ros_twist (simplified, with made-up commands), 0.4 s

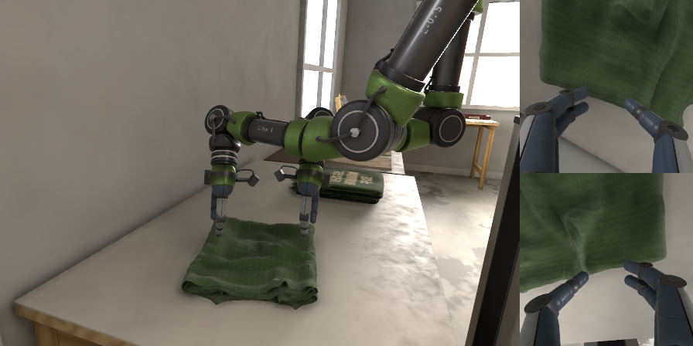R 358 32 93, 2 -6 -100, 9 -99 6, 50, tips 0 -34 146, 12 33 147, -12 33 146. L 557 108 93, 15 -9 -98, -48 87 -15, 50, tips 0 34 146, 12 -33 147, -12 -33 147. Base. Camera 202 779 431, 34 -90 -27, -93 -36 2

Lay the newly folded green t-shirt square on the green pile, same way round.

right_twist: {linear: {x: -0.014, y: -0.036, z: -0.004}, angular: {x: -0.02, y: 0.00, z: 0.00}}
right_gripper: {position: 0.051}
right_thumb: {thumb_x: 0.000, thumb_y: 0.000, thumb_z: 0.000}
right_index: {index_x: 0.000, index_y: 0.000, index_z: 0.000}
right_middle: {middle_x: 0.000, middle_y: 0.000, middle_z: 0.000}
left_twist: {linear: {x: -0.027, y: -0.081, z: -0.003}, angular: {x: 0.17, y: 0.19, z: -0.64}}
left_gripper: {position: 0.050}
left_thumb: {thumb_x: 0.000, thumb_y: 0.000, thumb_z: 0.000}
left_index: {index_x: 0.000, index_y: 0.000, index_z: 0.000}
left_middle: {middle_x: 0.000, middle_y: 0.000, middle_z: 0.000}
cmd_vel: {linear: {x: 0.000, y: 0.000}, angular: {z: 0.000}}
